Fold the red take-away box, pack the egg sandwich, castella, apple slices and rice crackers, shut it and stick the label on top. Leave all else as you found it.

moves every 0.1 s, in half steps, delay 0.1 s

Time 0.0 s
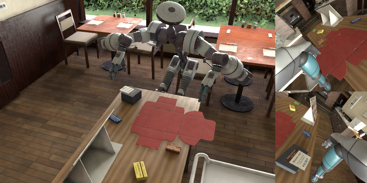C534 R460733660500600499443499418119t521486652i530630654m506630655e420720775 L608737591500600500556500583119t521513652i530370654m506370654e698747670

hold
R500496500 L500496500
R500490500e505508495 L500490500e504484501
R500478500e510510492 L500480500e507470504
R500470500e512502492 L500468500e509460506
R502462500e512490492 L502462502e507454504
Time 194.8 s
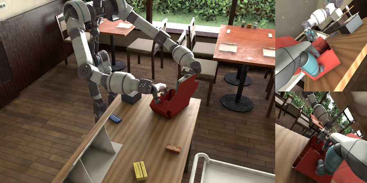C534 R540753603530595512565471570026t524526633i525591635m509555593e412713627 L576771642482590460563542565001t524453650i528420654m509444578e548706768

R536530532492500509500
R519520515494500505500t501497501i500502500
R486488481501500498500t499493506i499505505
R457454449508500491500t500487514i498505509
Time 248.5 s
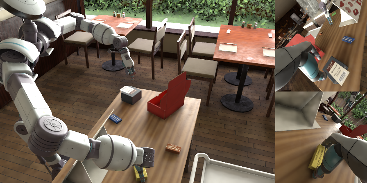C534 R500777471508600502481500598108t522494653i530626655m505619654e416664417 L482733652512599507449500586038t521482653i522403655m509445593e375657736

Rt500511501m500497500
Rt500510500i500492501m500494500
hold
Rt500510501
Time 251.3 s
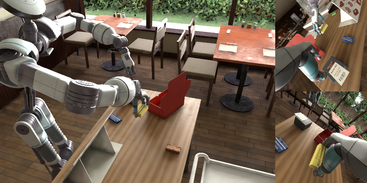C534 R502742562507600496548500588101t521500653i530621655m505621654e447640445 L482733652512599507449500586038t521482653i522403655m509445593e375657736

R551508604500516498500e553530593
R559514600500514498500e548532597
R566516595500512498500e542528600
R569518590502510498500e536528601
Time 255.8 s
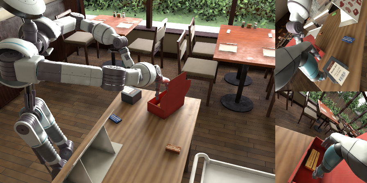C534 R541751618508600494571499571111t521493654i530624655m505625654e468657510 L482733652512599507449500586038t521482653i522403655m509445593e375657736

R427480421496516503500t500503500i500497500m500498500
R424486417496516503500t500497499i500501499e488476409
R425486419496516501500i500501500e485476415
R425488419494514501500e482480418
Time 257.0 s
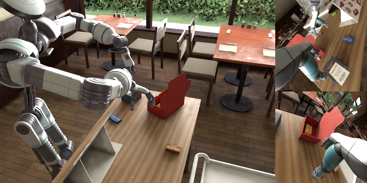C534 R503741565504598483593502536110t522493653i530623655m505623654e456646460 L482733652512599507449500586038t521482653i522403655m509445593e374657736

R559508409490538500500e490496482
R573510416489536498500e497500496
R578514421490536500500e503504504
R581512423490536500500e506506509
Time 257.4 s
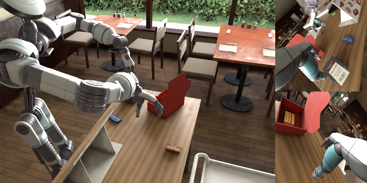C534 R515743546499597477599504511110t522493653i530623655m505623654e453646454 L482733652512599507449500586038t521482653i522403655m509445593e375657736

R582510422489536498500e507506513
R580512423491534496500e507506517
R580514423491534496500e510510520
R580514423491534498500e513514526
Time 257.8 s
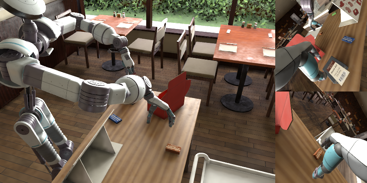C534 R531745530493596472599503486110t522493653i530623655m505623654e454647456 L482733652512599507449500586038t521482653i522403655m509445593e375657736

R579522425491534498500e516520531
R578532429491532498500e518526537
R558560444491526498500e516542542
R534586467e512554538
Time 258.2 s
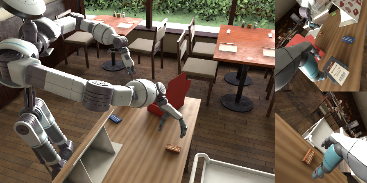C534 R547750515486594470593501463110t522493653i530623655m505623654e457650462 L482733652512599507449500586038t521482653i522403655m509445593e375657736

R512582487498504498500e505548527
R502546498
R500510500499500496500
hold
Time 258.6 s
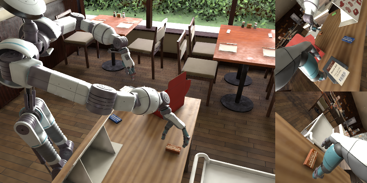C534 R549763512486594469591500459110t522493653i530623655m505623654e458659468 L482733652512599507449500586038t521482653i522403655m509445593e375657736

hold
R505534497500496500500
R513564495500492500500
R509578496e502542522
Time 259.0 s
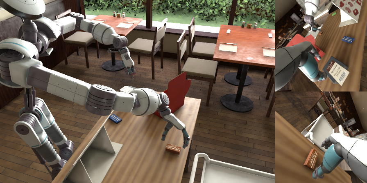C534 R550767512487594468592500460110t522493653i530623655m505623654e458660468 L482733652512599507449500586038t521482653i522403655m509445593e375657736

R504562499
R500534500
hold
hold
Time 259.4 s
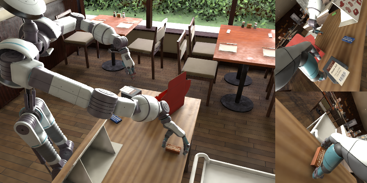C534 R551778511487594468593500462110t522493653i529623655m505623654e458667472 L482733652512599507449500586038t521482653i522403655m509445593e375657736

Rt500503500i500499500m500498500
Rt500507500i500496500m500495500
Rt500509500i500492500m500492500
Rt500510500i500491500m500490500
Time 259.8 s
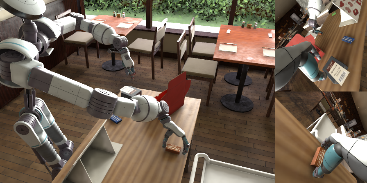C534 R551778511488594468593499462101t522498653i529619655m505619654e458667472 L482733652512599507449500586038t521482653i522403655m509445593e375657736

Rt500510500i500490500m500489500
Rt500506500i500490500m500490500
Rt500505500i500496500m500495500
Rt499503500i501501500m501500500
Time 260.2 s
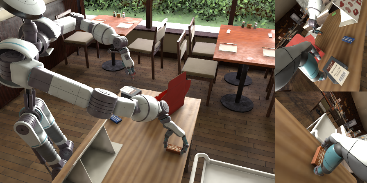C534 R551777512488594468593499462082t522506653i529608655m505608655e458667472 L482733652512599507449500586038t521482653i522403655m509445593e375657736

Rt499509500i500499500m501500500
Rt500513500i500495500m500497499
Ri500494500
Rt501513500i500492500m500493500
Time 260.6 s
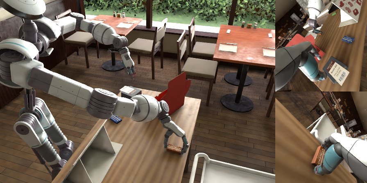C534 R551777512488594468593499462081t521509653i529609655m506610654e458667472 L482733652512599507449500586038t521482653i522403655m509445593e375657736

hold
hold
R500456500
R500410502e498444472
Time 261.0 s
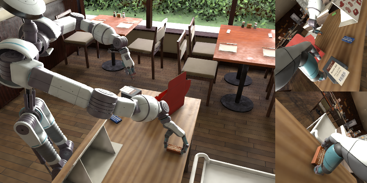C534 R551777512488594468593499462080t522509653i530609655m506609655e458667472 L482733652512599507449500586038t521482653i522403655m509445593e375657736

R495378507500496500500e497424464
R479390516500490502500e493432465
R456414537500482502500e491444463
R440436557500474502500e489454467
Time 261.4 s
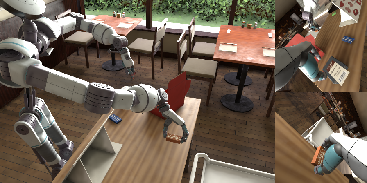C534 R548755514490594468594499467080t522509653i530609655m506609655e457655465 L482733652512599507449500586038t521482653i522403655m509445593e375657736

R425462572498466502500e491468475
R419478577498464502500e492476481
R416484580500462502500e495482487
R414488578500462502500e496486491
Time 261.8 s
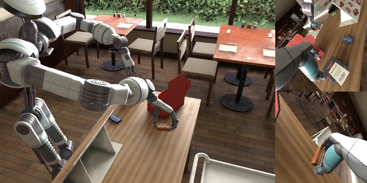C534 R533747529498594466600499490080t522509653i530609655m506609655e456648459 L482733652512599507449500586038t521482653i522403655m509445593e375657736

R414488580500462502500e499486496
R416488580500462502500e501488504
R418488581500462502500e504490509
R423490585500462502500e507490515
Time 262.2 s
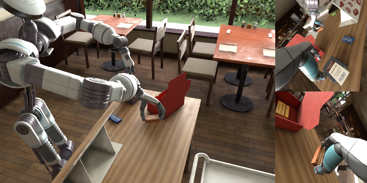C534 R516745545507594466598499518080t522509653i530609655m506609655e455645458 L482733652512599507449500586038t521482653i522403655m509445593e375657736

R435494593500462502500e516494529
R457496600500462502500e521496543
R489500606502464502500e526498558
R521504606502468502500e528500568
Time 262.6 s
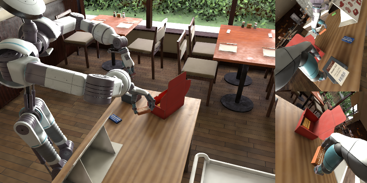C534 R505743565516594469590500544080t522509653i530609655m506609655e458644465 L482733652512599507449500586038t521482653i522403655m509445593e375657736

R548510599500474502500e529508574
R567512591502480500500e525512575
R580512582502486500500e521512575
R585514577502488500500e517514576
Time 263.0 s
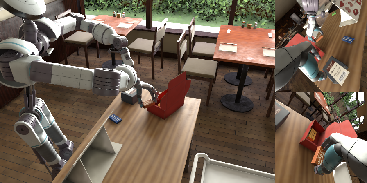C534 R515745585520594472581500559080t522509653i530609655m506609655e464644480 L482733652512599507449500586038t521482653i522403655m509445593e375657736

R585516577502486500500e516518578
R585516579504486497500e514520581
R585514579504486497500e512520583
R585514579502486498500e507524588
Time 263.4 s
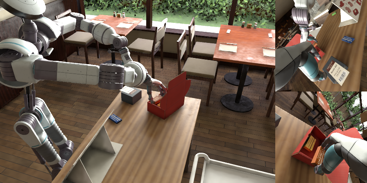C534 R532749601522594474575501566080t522509653i530609655m506609655e467647497 L482733652512599507449500586038t521482653i522403655m509445593e375657736

R587514577502488498500e504528593
R580512572502488498500e500528590
R552508547e499522557
Re498510519
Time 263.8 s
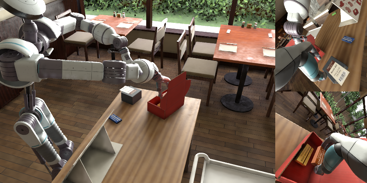C534 R548752617524594476569501572080t522509653i530609655m506609655e469652516 L482733652512599507449500586038t521482653i522403655m509445593e375657736

R506498499504500497500
R501498496
hold
hold
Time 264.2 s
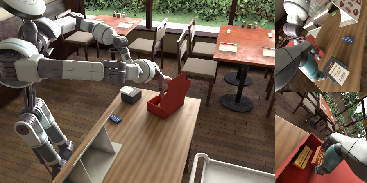C534 R550752617525594477569499573080t522509653i530609655m506609655e468653519 L482733652512599507449500586038t521482653i522403655m509445593e375657736

hold
R502498502
hold
hold
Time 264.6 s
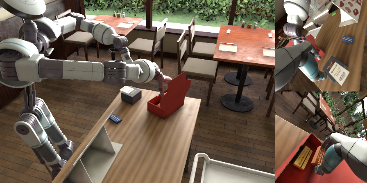C534 R550752618525594477569499573080t522509653i530609655m506609655e468654519 L482733652512599507449500586038t521482653i522403655m509445593e375657736

hold
hold
R516532487
R529560474
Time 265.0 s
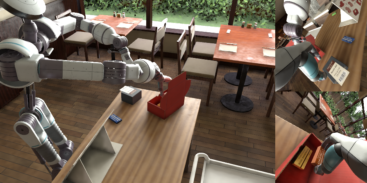C534 R550752617525594477569499573080t522509653i530609655m506609655e468654519 L482733652512599507449500586038t521482653i522403655m509445593e375657736

R533578469e494548509
R528570476500498500500e493542514
R517562484e491540514
R505556493e491540514
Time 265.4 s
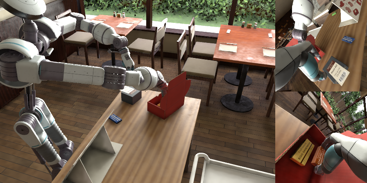C534 R556766612525594477568500573080t522509653i530609655m506609655e467662521 L482733652512599507449500586038t521482653i522403655m509445593e375657736

R500550498e491534514
R502544500t501510500i500494500m500496499
R500530500t500503500i500498500m500499500
Rt500499500i500501500m500501500
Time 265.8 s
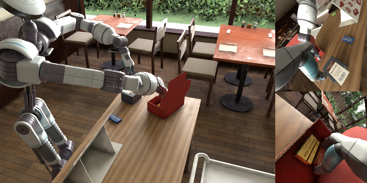C534 R557776611525594477568500573080t522508653i530609655m506609654e465670524 L482733652512599507449500586038t521482653i522403655m509445593e375657736

hold
Ri500501500m500501500
Rt500499500i500501500m500501500
Rt500497500i500503500m500503500
Rt500492500i500507500m500507500
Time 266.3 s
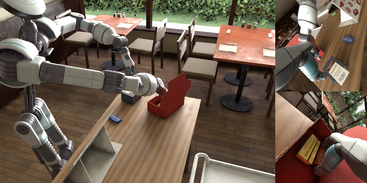C534 R557777611525594477568500573085t522506653i529611655m506611655e465671524 L482733652512599507449500586038t521482653i522403655m509445593e375657736

Rt499494500i500508500m500505500
Rm500502500
Ri501500500
Ri500497500
Rt500501500
hold
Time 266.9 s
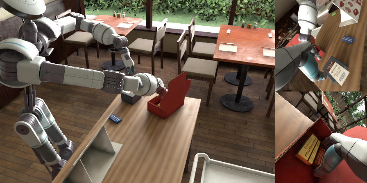C534 R557777611525594477568500573096t521500653i530616655m506616655e465671524 L482733652512599507449500586038t521482653i522403655m509445593e375657736

hold
hold
hold
R498500498
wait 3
R498466502
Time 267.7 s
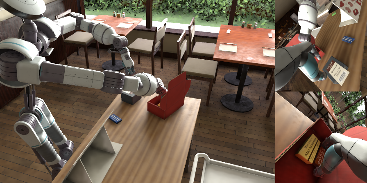C534 R556777611525594477568500573095t521500653i530616655m506616655e465671524 L482733652512599507449500586038t521482653i522403655m509445593e375657736

R497432505
R488404513e515432475
R471404518t500498500i500501500m500501500e514428477
R451410510500502500500t500496500i500503500m500503500e511430463
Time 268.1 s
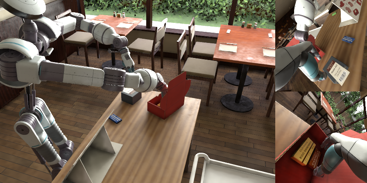C534 R556765612526594477568499573095t521500653i530616655m506616655e467663520 L482733652512599507449500586038t521482653i522403655m509445593e375657736

R438418488500506502500t500497500e507434444
R428442457500510502500e502448420
R423464432503510504500e498462407
R421478420503510504500e492472400
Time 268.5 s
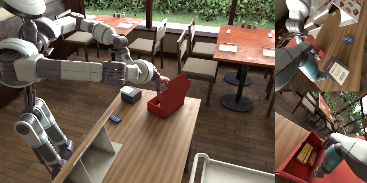C534 R544749611525594477571498571102t521497653i530619655m506619655e468650509 L482733652512599507449500586038t521482653i522403655m509445593e375657736

R424476417503512504500e487474403
R420480418501512504500e483480405
R423478420501512504500e480480408
R423478420501510504500e476482411
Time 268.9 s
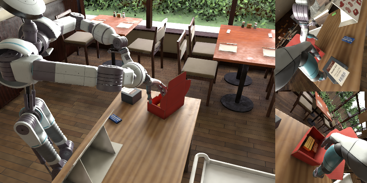C534 R527744594523595478576497565102t521497653i530619655m506619655e466645488 L482733652512599507449500586038t521482653i522403655m509445593e375657736

R424482417501512504500e472484412
R427482410501512504500e468486411
R435482407502512502500e462484410
R446484401502512502500e457486407
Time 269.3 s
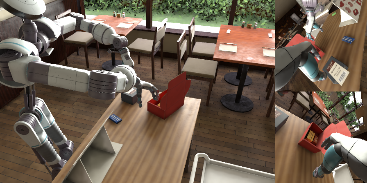C534 R512740577520595478580497559102t521497653i530619655m506619655e460642469 L482733652512599507449500586038t521482653i522403655m509445593e374657736

R457486396503514504500e451488406
R470490390501514504500e444490405
R482488387501514504500e439488406
R491492385503514504500e433490409
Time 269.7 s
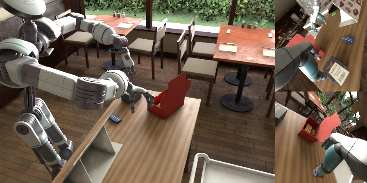C534 R502737557518596479585496552102t521497653i530619655m506619655e450640449 L482733652512599507449500586038t521482653i522403655m509445593e374657736

R499496384503514504500e432492414
R506494385502512502500e429492420
R508498386502512502500e426494423
R510494386502512502500e425494431
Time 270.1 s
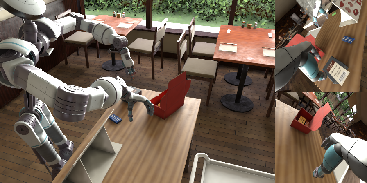C534 R501735533514597480590496544102t521497653i530619655m506619655e436639431 L482733652512599507449500586038t521482653i522403655m509445593e375657736

R510494386502512502500e424494436
R508498386502514502500e425498441
R508496386502514502500e424498446
R506496387502514502500e423500450
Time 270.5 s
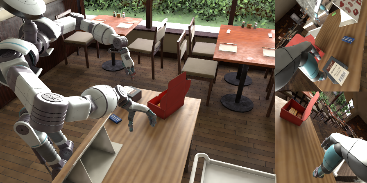C534 R503734509512597480593496536102t521497653i530619655m506619655e420638417 L482733652512599507449500586038t521482653i522403655m509445593e375657736

R502500385502512502500e424506456
R498504386504514501500e422508458
R496508387504516501500e425506462
R492508387504516501500
